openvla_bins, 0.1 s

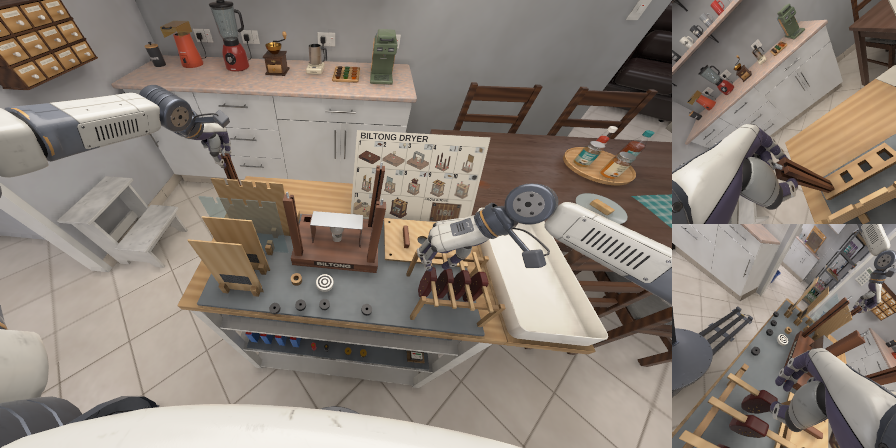R 237 94 586, 0 65 76, -99 -8 7, 22, tips 15 28 124, 24 65 125, 6 65 125, -10 40 66, -22 39 60. L -321 -187 727, 0 65 76, -10 76 -64, 12, tips 15 -27 124, 15 -65 125, 7 -43 74, -10 -40 66, -21 -39 60. Base. Head 6 50. Camera 691, 0 -65 -76

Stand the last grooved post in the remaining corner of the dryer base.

128 128 128 128 128 128 57 128 128 128 128 128 128 128 128 128 128 128 128 128 128 128 128 128 128 128 128 128 20 128 127 128 128 129 128 128 128 128 128 128 128 128 128 128 128 128 128 128 128
